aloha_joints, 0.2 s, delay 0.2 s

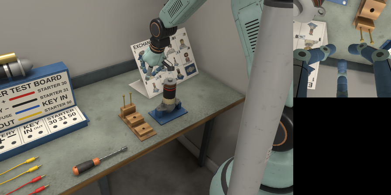R joints -1 20 110 -2 22 -70, 542 6 238, 37 -1 -93, 27 96 10, 26, tips 0 -21 146, 18 11 146, -18 10 146. Torso joints 305. Base. Camera -173 501 744, 67 -45 -59, -56 -83 -1
[-0.017, 0.353, 1.921, -0.037, 0.392, -1.226, 0.18, 0.000, -0.021, 0.146, 0.018, 0.011, 0.146, -0.018, 0.010, 0.146, 0.305, 0.000, 0.000, 0.000]

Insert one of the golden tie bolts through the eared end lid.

[-0.139, 0.539, 1.670, -0.046, 0.566, -0.956, 0.18, 0.000, -0.021, 0.146, 0.018, 0.011, 0.146, -0.017, 0.011, 0.146, 0.305, 0.000, 0.000, 0.000]
